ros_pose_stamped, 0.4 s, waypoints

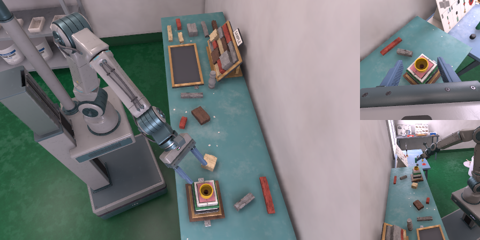R 323 -497 266, 36 -68 -64, -88 -47 0, 68. Base. Camera 192 -749 1019, 18 51 -84, 92 -39 -4
pose: {position: {x: 0.3234, y: -0.4971, z: 0.2664}, orientation: {x: 0.778, y: -0.466, z: 0.362, w: 0.217}}
gripper: {position: 0.0679}
base: {forward: 0.0000, left: 0.0000, turn_left: 0.000}

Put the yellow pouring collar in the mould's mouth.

finished: true
